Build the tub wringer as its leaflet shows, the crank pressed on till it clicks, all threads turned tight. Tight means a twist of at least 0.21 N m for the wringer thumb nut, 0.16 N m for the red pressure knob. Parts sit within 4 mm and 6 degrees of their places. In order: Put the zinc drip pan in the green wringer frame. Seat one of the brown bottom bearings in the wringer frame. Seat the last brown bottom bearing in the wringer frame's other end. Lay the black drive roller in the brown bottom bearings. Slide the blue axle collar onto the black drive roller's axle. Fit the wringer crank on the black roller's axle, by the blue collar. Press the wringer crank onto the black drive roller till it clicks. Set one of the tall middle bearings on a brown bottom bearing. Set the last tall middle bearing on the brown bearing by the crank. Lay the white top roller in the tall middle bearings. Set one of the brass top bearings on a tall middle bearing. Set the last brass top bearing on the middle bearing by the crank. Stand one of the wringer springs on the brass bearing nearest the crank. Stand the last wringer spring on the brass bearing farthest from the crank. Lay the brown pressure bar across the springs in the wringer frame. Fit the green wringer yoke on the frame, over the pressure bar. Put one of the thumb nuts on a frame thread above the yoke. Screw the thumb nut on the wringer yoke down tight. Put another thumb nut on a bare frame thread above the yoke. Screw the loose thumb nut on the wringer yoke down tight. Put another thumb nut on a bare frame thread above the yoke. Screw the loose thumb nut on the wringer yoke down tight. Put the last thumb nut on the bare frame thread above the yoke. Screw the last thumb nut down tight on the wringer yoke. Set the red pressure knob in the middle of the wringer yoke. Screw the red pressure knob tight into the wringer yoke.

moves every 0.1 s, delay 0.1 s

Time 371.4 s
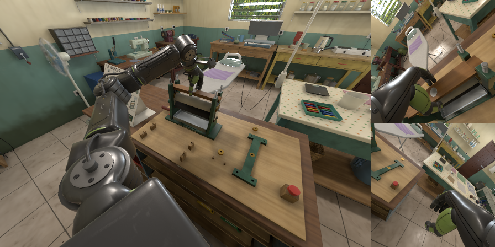C543 R612545221499600499554501584034t515522625i521572625m504571625r488572621l473574609e596540139 L507574392487599499447492416051t515487624i524421625m507421625r490459559l478459553e434550344 E548542

Lt500499500r500500504l500500503
Lr500500502l500500502
Lr500500502l500500502
hold
L499497499t500504500i500496500m500496500r500500501
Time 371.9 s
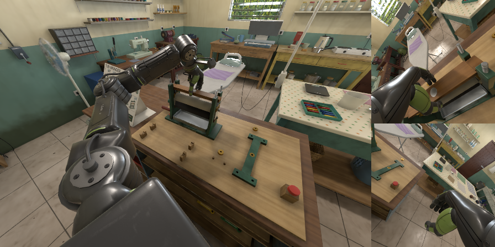C543 R612545221499600499554501584034t515522625i521572625m504571625r488572621l473574609e596540139 L507574392487599499447492416050t515486624i524421625m507420625r490459565l479461559e434550344 E548542

L499487499
L501475497500501500500t500501500i500499500m500499500
L506469486499506499500
L511468473499511499500e505490501
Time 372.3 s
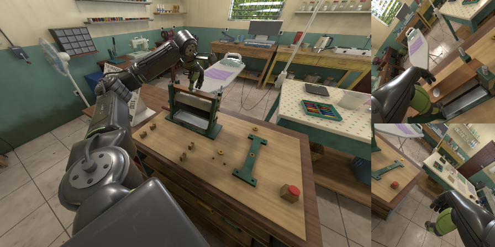C543 R612545221499600499554501584034t515522625i521572625m504571625r488572621l473574609e597540139 L507569391487599499446492416057t515489624i524418625m507417625r490459566l479461559e435549345 E548542

L515471461500515499500e503489500
L518475454499518499500
L521479451498521499500
L524484452498522499500
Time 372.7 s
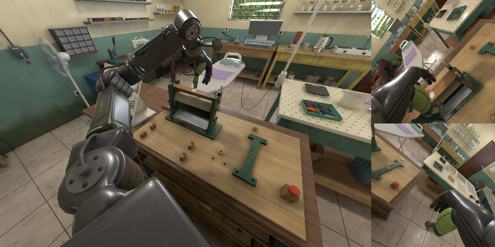C543 R612545221499600499554501584034t515522625i521572625m504571625r488572621l473574609e596540139 L514557377489599501430493429054t515488624i524419625m507418625r490459566l479461559e438544345 E548542

L528497455498523499500
L532510459498525498500
L533525468498524498500
L533535477498522498500
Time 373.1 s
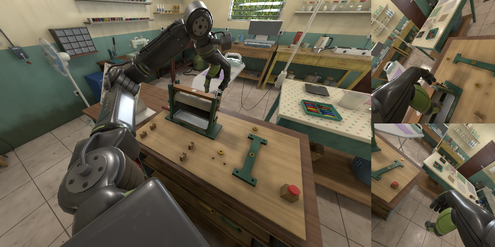C543 R612545221499600499554501584034t515522625i521572625m504571625r488572621l473574609e596540139 L526555358491600502410493458054t515488624i524419625m507418625r490459566l479461559e443544347 E548542

L533541481498521498500e514515504
L532542483498520498500e513513503
L532542483499520498500e517516504
L531542483499520498500e522518503
